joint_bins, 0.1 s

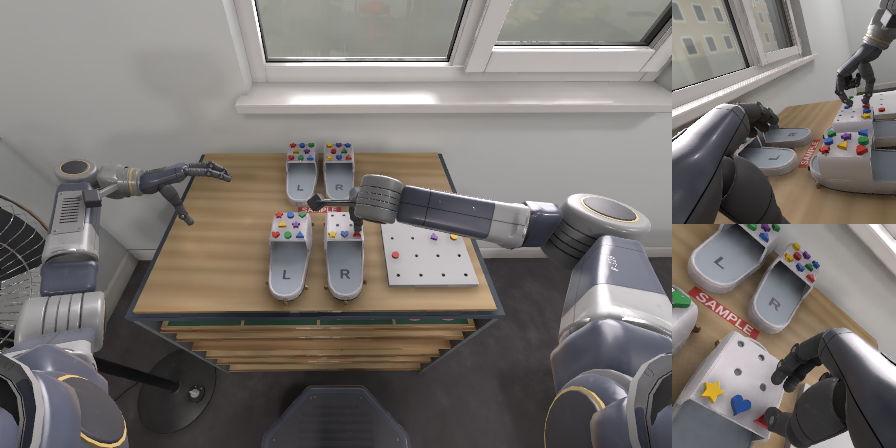R joints 27 75 -94 100 38 -79 78, 517 -51 105, 2 0 -100, 100 0 2, 22, tips 15 28 124, 23 65 125, 6 66 126, -10 40 66, -21 39 60. L joints 49 58 -38 43 105 -99 -65, 543 298 156, -8 -65 -76, -52 68 -53, 96, tips 15 23 117, 21 -116 118, 4 -117 119, -12 -117 115, -28 -114 95. Torso joints 541. Base. Head 0 52. Camera 109 1 622, 61 0 -79, 0 -100 0

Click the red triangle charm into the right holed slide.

128 126 126 126 125 130 128 61 128 128 128 128 128 128 128 128 128 128 128 128 128 128 128 127 129 128 126 128 128 127 254 128 128 128 128 128 128 128 128 128 128 128 128 128 128 128 128 128 128 128 128 128
